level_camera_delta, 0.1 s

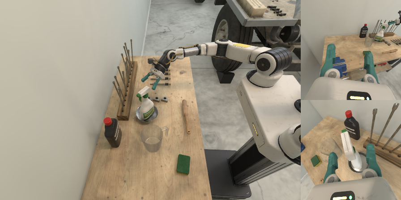R -39 612 608, -63 50 -59, -68 0 73, 72. L 368 551 -67, -92 14 36, 38 18 91, 72. Camera 1801, -4 78 63, 100 5 0

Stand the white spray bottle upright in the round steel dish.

R526465525500500500500 L500500500500500500500
